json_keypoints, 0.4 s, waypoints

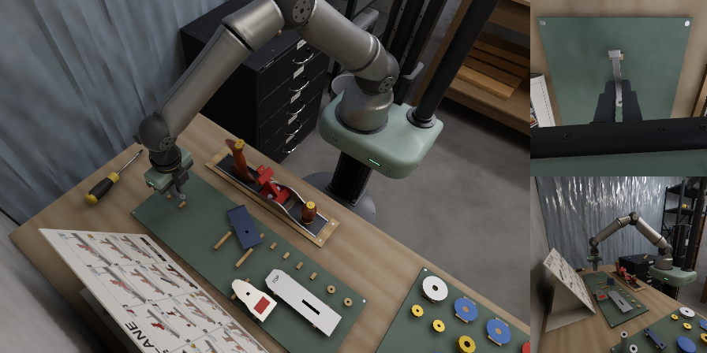R 603 -225 885, 1 -2 -100, -100 -9 0, 7. Base. Camera 846 237 1639, -46 -34 -82, -62 78 3
{"arm": {"points": [602.4, -222.3, 1005.3, 616.8, -223.9, 885.4, 589.7, -226.3, 885.3]}, "base": [0.0, 0.0, 0.000]}

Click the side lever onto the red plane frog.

{"arm": {"points": [501.2, -80.5, 1041.3, 516.0, -132.3, 933.2, 489.0, -133.2, 933.4]}, "base": [0.0, -0.1, 0.000]}
